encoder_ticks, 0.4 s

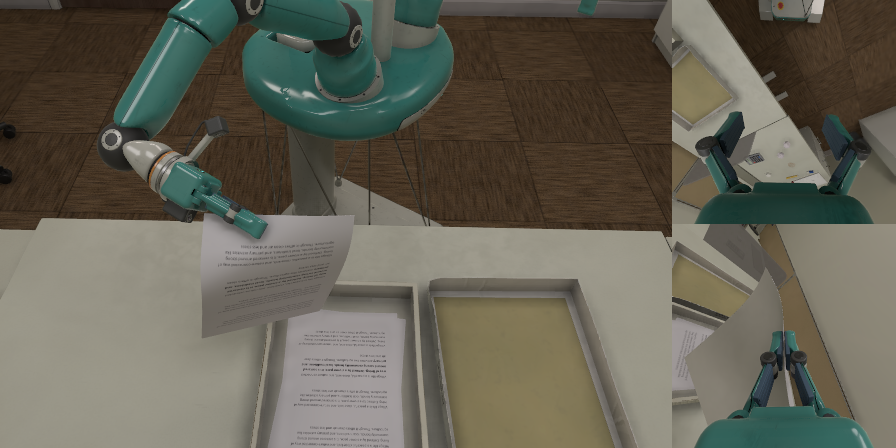R joints 91 30 72 79 88 6, 284 -722 354, 98 6 -18, 18 -60 78, 1. L joints -38 52 30 -17 110 34, 504 -43 453, 0 0 -100, 0 100 0, 96. Torso joints 571. Camera 647 -1065 920, -37 54 -75, 83 56 0
3078,2388,2870,2947,3049,2112,1,1614,2641,2389,1859,3297,2435,96,571

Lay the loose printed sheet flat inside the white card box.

2955,2492,2694,2992,2917,2257,0,1615,2641,2388,1859,3298,2435,96,571
